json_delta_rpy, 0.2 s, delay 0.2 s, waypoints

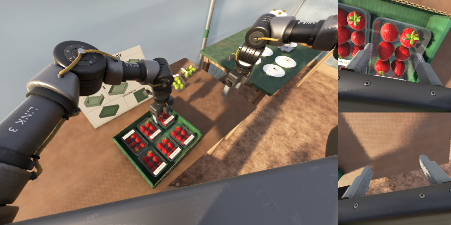R 549 -411 161, 0 0 -100, 42 -91 0, 91. L 519 -52 67, 0 0 -100, 57 -82 0, 78. Base. Camera 122 -13 661, 57 -10 -82, -18 -98 0

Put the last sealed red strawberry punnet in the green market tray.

{"right": {"position": {"x": -0.9, "y": -0.3, "z": 0.4}, "rotation": {"roll": -0.2, "pitch": 0.0, "yaw": 0.8}}, "left": {"position": {"x": -0.7, "y": -0.5, "z": -27.4}, "rotation": {"roll": 0.5, "pitch": -0.3, "yaw": 0.1}, "grip": 0.75}, "base": {"forward": -0.6, "left": 0.0, "turn_left": 0.0}}
